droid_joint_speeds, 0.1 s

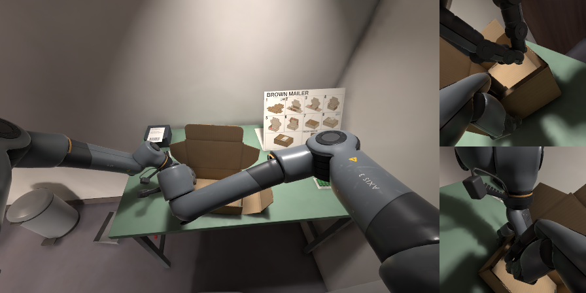R joints 76 24 -93 111 38 -81 106, 448 129 114, -7 -1 -100, 99 12 -7, 0, tips 15 41 122, 24 50 124, 6 50 124, -13 51 121. L joints 84 55 -129 85 -4 33 64, 518 142 27, 0 0 -100, 3 100 0, 5, tips 17 -37 123, 24 -58 125, 6 -60 125, -14 -61 121. Torso joints 715. Base. Head -1 45. Camera 132 -1 653, 71 -1 -70, -1 -100 0

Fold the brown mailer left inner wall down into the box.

[0.00, 0.01, 0.00, 0.02, -0.01, 0.00, 0.00, 1.00, -0.001, -0.030, 0.014, 0.000, 0.017, 0.009, 0.000, 0.012, 0.016, 0.000, 0.000, 0.000, 0.01, 0.00, 0.00, 0.01, 0.00, -0.01, 0.01, 1.00, 0.000, 0.000, 0.000, 0.000, 0.000, 0.000, 0.000, 0.000, 0.000, 0.000, 0.000, 0.000, 0.000, 0.000, 0.000, 0.00, 0.00, 0.00]
